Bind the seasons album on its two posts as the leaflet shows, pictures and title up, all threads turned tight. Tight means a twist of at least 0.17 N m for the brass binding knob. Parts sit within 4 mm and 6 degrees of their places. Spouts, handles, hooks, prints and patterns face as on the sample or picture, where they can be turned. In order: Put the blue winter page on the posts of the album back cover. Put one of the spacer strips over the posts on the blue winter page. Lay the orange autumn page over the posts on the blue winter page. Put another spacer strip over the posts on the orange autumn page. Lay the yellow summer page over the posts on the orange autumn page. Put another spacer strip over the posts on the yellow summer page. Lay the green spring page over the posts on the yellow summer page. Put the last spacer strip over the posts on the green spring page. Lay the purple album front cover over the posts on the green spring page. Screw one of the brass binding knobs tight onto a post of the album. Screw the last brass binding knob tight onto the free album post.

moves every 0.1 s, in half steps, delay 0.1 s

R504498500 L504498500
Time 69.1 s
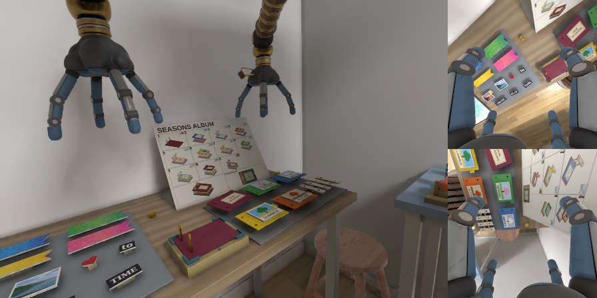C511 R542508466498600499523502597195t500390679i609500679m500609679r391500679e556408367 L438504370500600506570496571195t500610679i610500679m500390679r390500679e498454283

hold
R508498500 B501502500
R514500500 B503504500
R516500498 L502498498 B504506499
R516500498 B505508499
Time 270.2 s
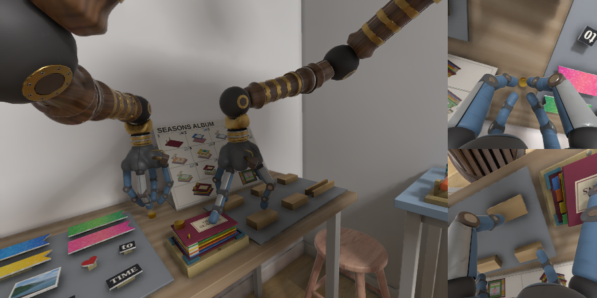C511 R510568394502600503415500553105t500437679i653500651m500562679r354500658e601471432 L438567403500600500509500400034t500526678i527500679m500473679r473500679e453481301

Ri502500496
Ri502500496
Ri502500496
Ri503500496 L502498500
L500504500
L498512502
L498524502
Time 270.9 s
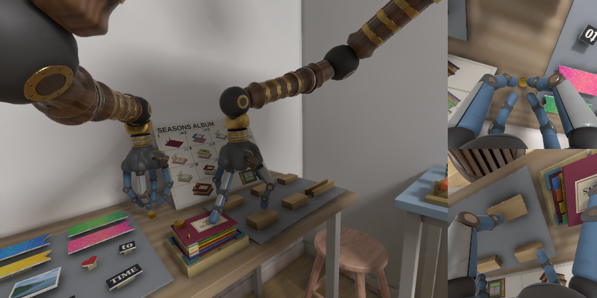C511 R510568394502600504415500553105t500437679i653500651m500562679r354500658e601471432 L438569403500600500509500400034t500526678i527500679m500473679r473500679e454482301

L496532504
L498530502
L500526500
L502520498
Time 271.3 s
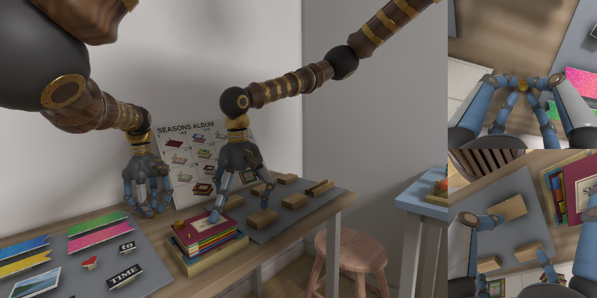C511 R510568394502600503415500553105t500437679i653500651m500562679r354500658e601471432 L437576404501600500509500400034t500526678i527500679m500473679r473500679e455484304

L502512498
hold
hold
Lt500496500i495500500m500505500r504500500
hold
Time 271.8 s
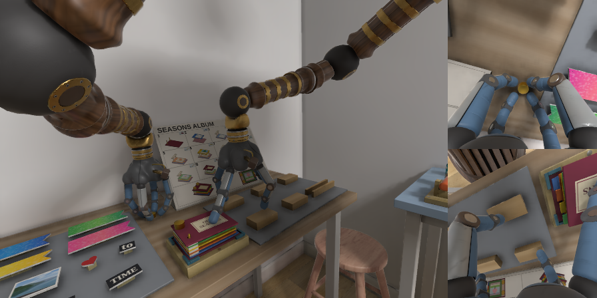C511 R510568394502600504415500553105t500437679i653500651m500562679r354500658e601471432 L437577404500600500509500400033t500526678i526500679m500474679r473500679e456485304

Lt500496500i495500500m500505500r505500500
Lt500496500i495500500m500505500r505500500
Lt500496500i496500500m500504500r505500500
Lt500499500i499500499m500501499r501500499
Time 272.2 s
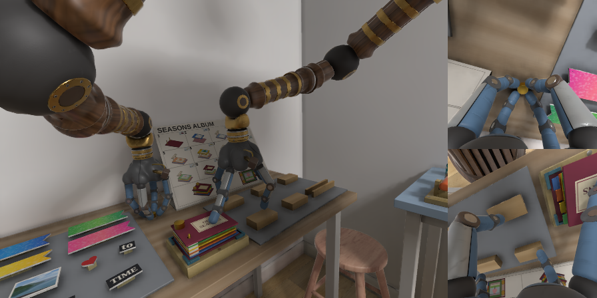C511 R510568394502600503415500553105t500437679i653500651m500562679r354500658e601471432 L437577404500600500509500400022t500521679i520500679m500480679r479500679e456485304

Lt500498498i495500497m500505497r505500497
Lt500495497i490500495m500510495r509500495
Lt500493496i489500494m500511494r511500494
Lm500510495r510500495
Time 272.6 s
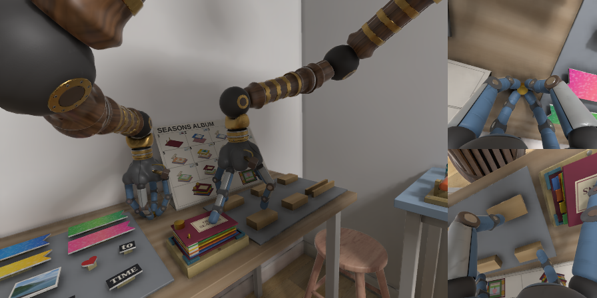C511 R510568394502600503415500553105t500437679i653500651m500562679r354500658e601471432 L437578404500600500509500400018t500520678i519500678m500482678r481500678e456485304

Lt500494497i490499495
hold
hold
L502490498
L502478498
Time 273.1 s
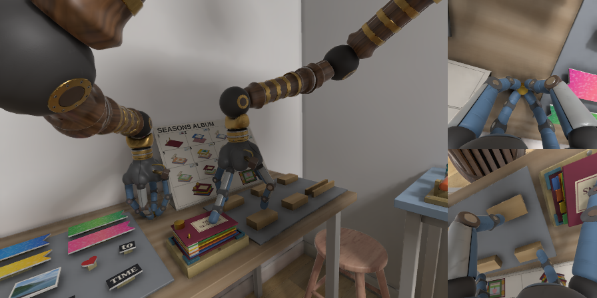C511 R510568394502600504415500553105t500437679i653500651m500562679r354500658e601471432 L437577404500600500509500400018t500519678i518500678m500482678r481500678e456484304

L502464498
L502456500
L502462500e486484502
Ri503499495 L502474498
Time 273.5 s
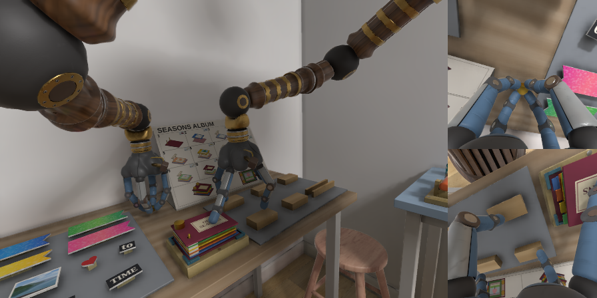C511 R510568394502600504415500553105t500437679i653500651m500562679r354500658e601471432 L437570404500600500509500400018t500519678i518500678m500482678r481500678e454482302

Ri503499495 L502486498
Ri503500496
hold
Ri502500496
Ri502500496
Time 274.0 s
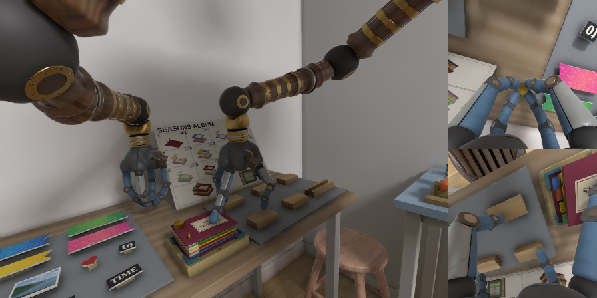C511 R510568394502600504415500553105t500437679i653500650m500562679r354500658e601471432 L437568404500600500509500400018t500519678i518500678m500482678r481500678e453481302

Ri502500496
Ri502500496 L504496498
Ri502500496 L508492494502492504500
Ri502500496 L514488484506482508500
Ri502500496 L523480469512468512500
Ri502500496 L531472457518454515500e550532421
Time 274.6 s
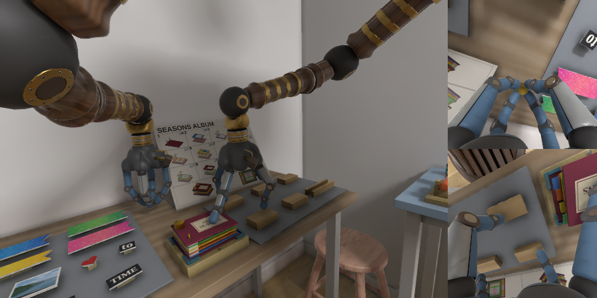C511 R510568394502600503415500553105t500437679i653500650m500562679r354500658e601471432 L439565401495600505523506403018t500519678i518500678m500482678r481500678e458485294

Ri502501496 L539466451524446517500e535504409
Ri502501496 L541466449526442517500e509472410
Ri502500496 L537472451526446511500e486446424
Ri503500496 L535478457524452505500e462426445
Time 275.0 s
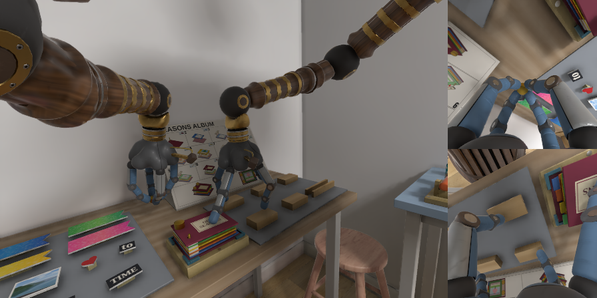C511 R510568393502600504415500553105t500437679i653501651m500562679r354500658e601471432 L447558391477596518559529424018t500519678i518500678m500482678r481500678e462480274

L533480457522454501500e453414461
L535486453520450495500e459422471
L539490449520444491500e467432479
L542492445520440487500e474440485
